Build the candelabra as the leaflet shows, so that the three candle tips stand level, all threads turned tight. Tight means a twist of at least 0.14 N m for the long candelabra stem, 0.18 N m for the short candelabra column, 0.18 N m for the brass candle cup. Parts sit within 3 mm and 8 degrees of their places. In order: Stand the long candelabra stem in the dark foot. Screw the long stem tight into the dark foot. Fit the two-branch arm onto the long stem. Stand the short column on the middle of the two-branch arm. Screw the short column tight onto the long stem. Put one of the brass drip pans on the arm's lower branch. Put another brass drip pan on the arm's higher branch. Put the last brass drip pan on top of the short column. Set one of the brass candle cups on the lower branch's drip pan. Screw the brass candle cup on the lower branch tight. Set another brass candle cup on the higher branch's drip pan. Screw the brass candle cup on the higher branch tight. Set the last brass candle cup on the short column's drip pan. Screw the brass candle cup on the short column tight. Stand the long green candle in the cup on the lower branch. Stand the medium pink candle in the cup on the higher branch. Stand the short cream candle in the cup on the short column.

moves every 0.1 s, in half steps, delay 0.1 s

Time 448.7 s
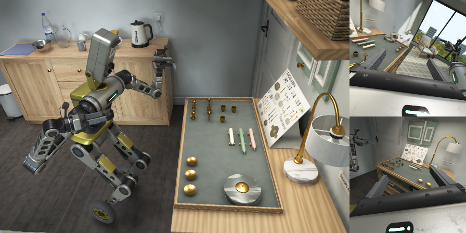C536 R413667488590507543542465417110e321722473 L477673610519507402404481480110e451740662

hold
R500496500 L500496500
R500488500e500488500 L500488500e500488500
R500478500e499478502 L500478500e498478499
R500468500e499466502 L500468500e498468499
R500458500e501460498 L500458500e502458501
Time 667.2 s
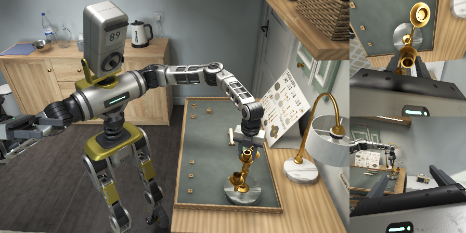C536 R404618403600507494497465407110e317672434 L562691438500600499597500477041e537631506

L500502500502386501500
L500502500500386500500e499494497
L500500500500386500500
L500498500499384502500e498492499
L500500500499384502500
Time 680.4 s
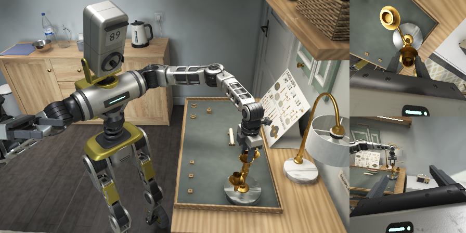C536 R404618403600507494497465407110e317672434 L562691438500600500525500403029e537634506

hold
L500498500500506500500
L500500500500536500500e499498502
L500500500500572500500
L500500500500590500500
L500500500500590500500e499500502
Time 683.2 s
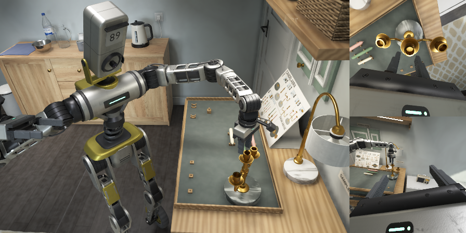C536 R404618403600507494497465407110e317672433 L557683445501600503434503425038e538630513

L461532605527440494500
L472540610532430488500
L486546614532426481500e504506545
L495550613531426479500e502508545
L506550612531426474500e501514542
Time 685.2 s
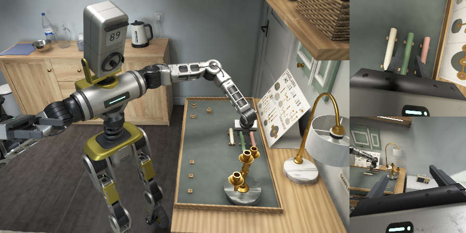C536 R404618403600507494497465407110e317672434 L580733526505586550600500490038e538646545

hold
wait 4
L500510504
L502522512
L502536520
L502546525
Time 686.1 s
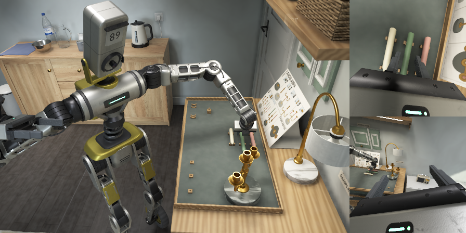C536 R404618403600507494497465407110e317672434 L580736528505587550600500490038e538648545

L500540524
L500526515
L501512507
hold
hold
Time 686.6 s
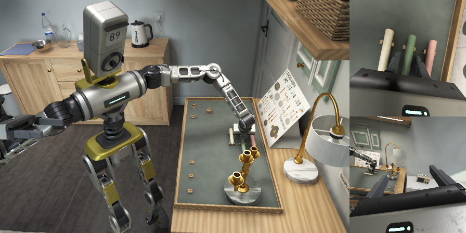C536 R404618403600507494497465407110e317672434 L580743532505587550599500490038e538651545

L500500500500500500462
hold
hold
hold
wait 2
L500486500
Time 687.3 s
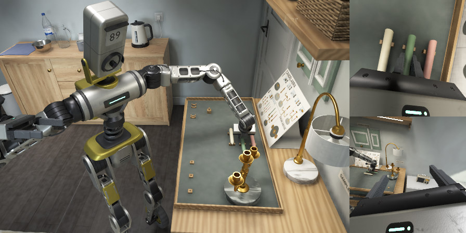C536 R404618403600507494497465407110e317672434 L580743532505587550599500490018e538651545

L500470496498498499500
L496450474493496497500
L492438448484494491500
L492432427468488479500
L493432416454482471500
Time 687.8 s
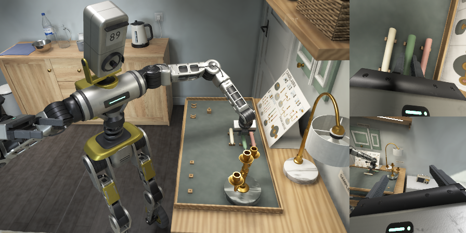C536 R404618403600507494497465407110e317672434 L579734527507589545600496492018e537647549

L494432413446478470500
L494432413443478471500
L494432413441478475500
L492430412440478476500
L492428412437478479500
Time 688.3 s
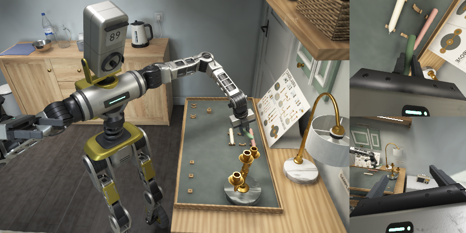C536 R404618403600507494497465407110e317672434 L577714502529596498593472523018e530643566

L492426412436480481500
L494426413435482483500
L492424412436482487500
L492426414435484489500
L494428414434486491500
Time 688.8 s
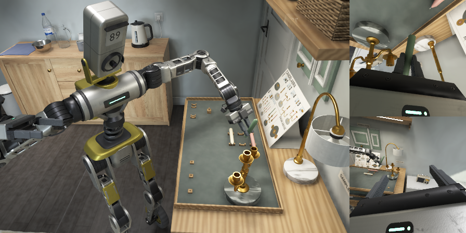C536 R404618403600507494497465407110e317672434 L576694478548575454582481554018e526643571

L498442414444490493500
L504460417458492497500
L509486439477496499500
L510506467489498500500e517496475
L507508488e510496487
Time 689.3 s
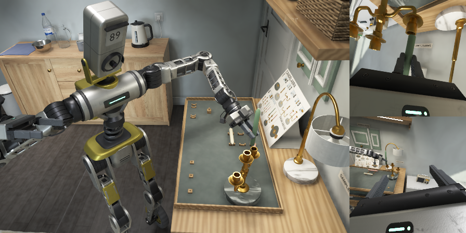C536 R404618403600507494497465407110e317672434 L576684458555551433578500563018e531643564

L504506495e505498493
Le503500497
hold
hold
hold
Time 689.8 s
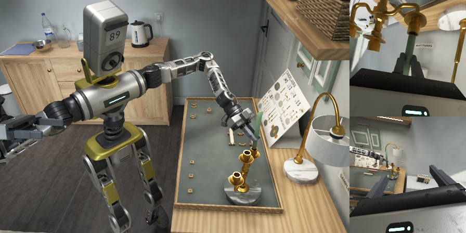C536 R404618403600507494497465407110e317672434 L577685457555550433577501564018e531642563

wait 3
L500502500
L500506500501500498500
L501508498
L500510500
L500510500
L500512500
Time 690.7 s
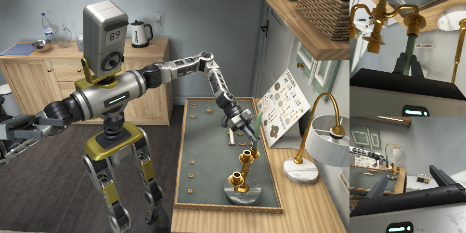C536 R404618403600507494497465407110e317672434 L577687457555550433577500564018e532643562

L500512500
L500510500
L500510500
L500510500
L500510500
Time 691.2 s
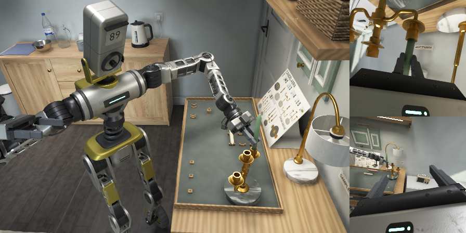C536 R404618403600507494497465407110e317672434 L577690457555550433577500564018e532643562

L500510500
L500508500
hold
hold
L500502500502502501514
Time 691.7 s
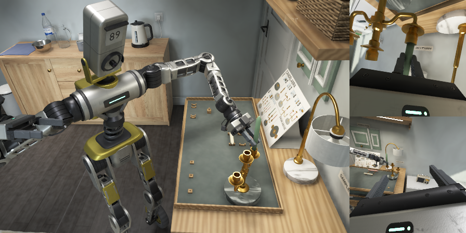C536 R404618403600507494497465407110e317672434 L577691457555550433577500564018e532643562

hold
L500500500500500500500
L500500500
hold
hold
